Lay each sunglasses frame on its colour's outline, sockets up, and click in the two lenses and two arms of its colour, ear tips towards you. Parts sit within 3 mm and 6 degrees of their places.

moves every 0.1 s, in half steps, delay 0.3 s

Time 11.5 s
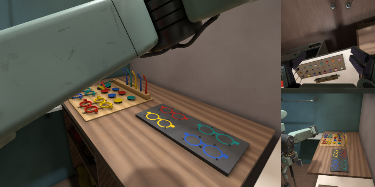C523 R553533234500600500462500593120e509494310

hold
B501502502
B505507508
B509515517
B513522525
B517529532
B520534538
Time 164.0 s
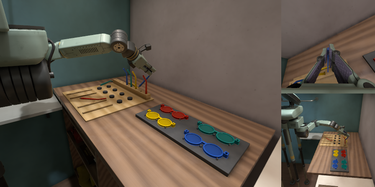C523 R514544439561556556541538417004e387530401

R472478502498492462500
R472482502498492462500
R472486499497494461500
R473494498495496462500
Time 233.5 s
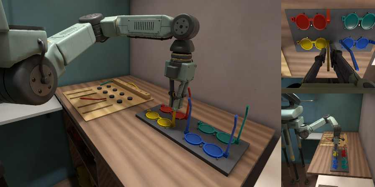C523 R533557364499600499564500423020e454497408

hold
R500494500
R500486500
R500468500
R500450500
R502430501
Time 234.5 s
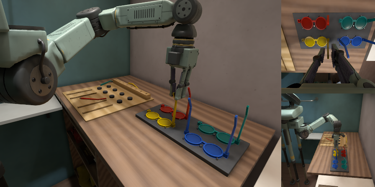C523 R533545364499600499564500423020e454492407

R483502585502466501500
R478514591500462500500
R473516590500460500500
R472516586502462501500
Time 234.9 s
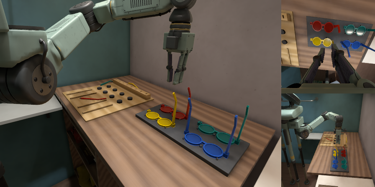C523 R530537377499600499577500436020e446488406

R471516583502464501500
R468518583500462500500e459514505
R465516581501462498500e462514505
R463516581503462500500
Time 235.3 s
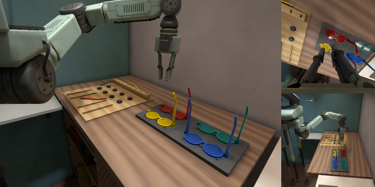C523 R525540396499600499592500460020e436490407

R464516577502464501500
R462516578502462501500
R461516577502462501500
R460516578501462498500
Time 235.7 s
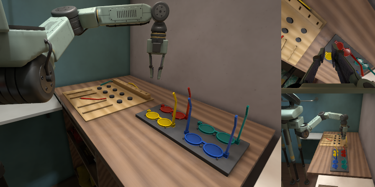C523 R517544413500600499599500487020e428492408

R462516575501464498500
R461516577502462501500
R461516577502462501500
R460516578502462501500
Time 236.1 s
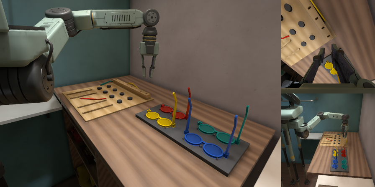C523 R509547430500600499599500515020e422494408

R459516576501464498500
R461518577501462498500
R462520575502462501500
R462526573502464501500
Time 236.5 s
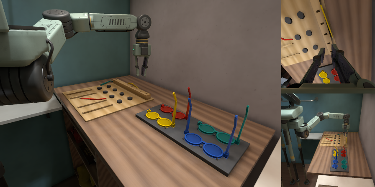C523 R502550444499600499592501539020e420495408

R467534564503470500500
R477538546503478500500
R488536524500488500500
R495528509
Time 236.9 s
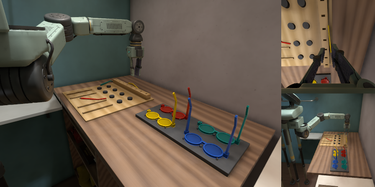C523 R492556462500600500577500564020e419499409

R500516503
R501506498
R501502498
hold
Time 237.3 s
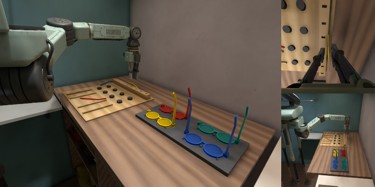C523 R491562465500600499573500568020e420502410

hold
R500502500
R500506500
R499518502
R499528502
R498532499
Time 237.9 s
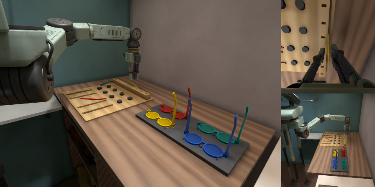C523 R491563465500600500573500568020e420502410

R498532499
R500524500
R502514501500500500480
R500506500
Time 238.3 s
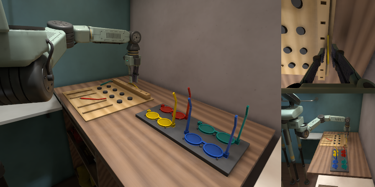C523 R491568465500600500573500568020e419505411

hold
hold
R500500500
hold
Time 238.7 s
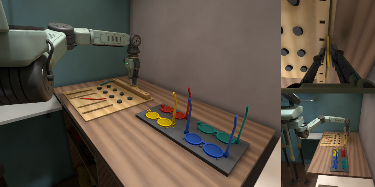C523 R491571465500600500573500568012e419506411

hold
hold
hold
R500494500
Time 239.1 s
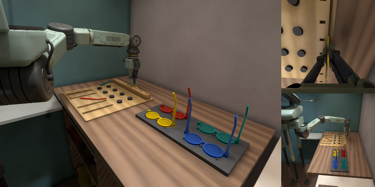C523 R491571465500600500573500568004e419506411

R500486500
R500474500
R501464498501502498500
R501466498505508494500
R498472499509516492500
R498478499513524488500
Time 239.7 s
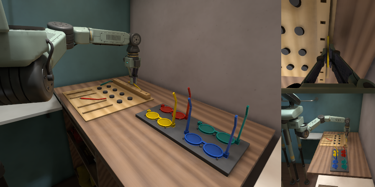C523 R491569465500600500573500568004e419505411

R500482497516530485500
R498486496516530485500e446510486
R498486496517530486500
R498486496519530487500
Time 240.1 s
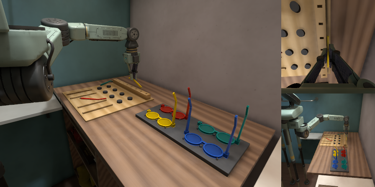C523 R491562465508599507582490557004e411502408

R498486496520530486500
R500486497522530487500
R500486497522530490500
R500486494522528490500
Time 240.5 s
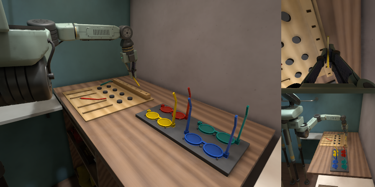C523 R490559464519597516590477538004e403504406

R500488494525528489500
R498488496526528491500
R497486497526528491500
R498486496525526492500
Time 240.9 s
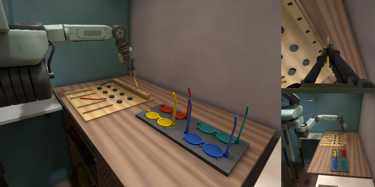C523 R490556463533590527593463510004e391507401

R498488496526524494500
R500488497529524493500
R500486497529524493500
R498486496531524495500
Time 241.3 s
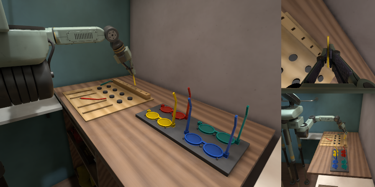C523 R490553462545582536590459484004e383511396

R498486496529522496500
R498486496531522497500
R498486496531520497500
R498488496534520497500
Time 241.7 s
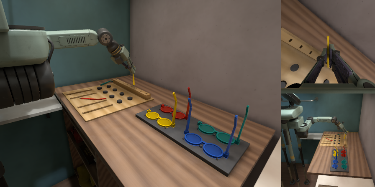C523 R490550461555571544583461459004e376516392

R498488496534518497500
R498488496535518499500
R498488496535516499500
R498490496535514499500
